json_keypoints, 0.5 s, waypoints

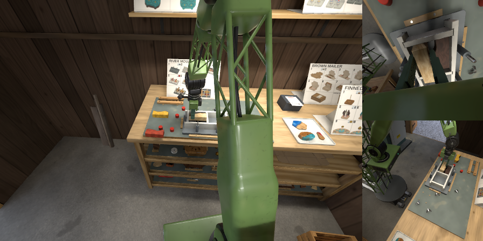R 698 4 939, 0 -1 -100, 97 -23 0, 31. Base. Camera 22 182 1534, 73 -11 -67, -15 -99 0
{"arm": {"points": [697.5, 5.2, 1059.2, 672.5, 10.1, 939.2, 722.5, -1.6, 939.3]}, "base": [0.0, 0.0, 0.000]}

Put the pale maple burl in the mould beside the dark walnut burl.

{"arm": {"points": [697.9, 5.4, 1030.3, 687.5, 6.7, 910.3, 708.1, 1.9, 910.3]}, "base": [0.0, 0.1, 0.000]}
